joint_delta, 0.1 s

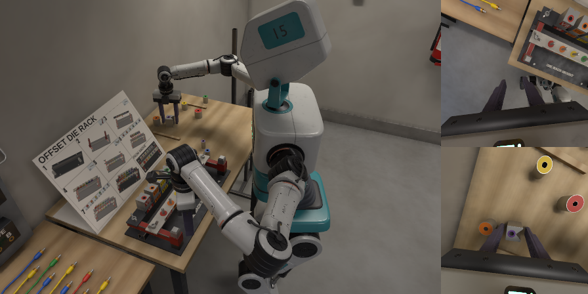R joints 88 55 -93 69 -90 86 109, 541 -431 30, 0 -1 -100, -100 8 0, 58. L joints 127 76 -103 122 -70 104 -122, 336 335 192, 0 0 -100, 18 -98 0, 47. Torso joints 311. Base. Camera 198 962 1004, 5 -77 -63, -100 -5 -1

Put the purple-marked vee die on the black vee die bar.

R500500500500500500500460 B500500500
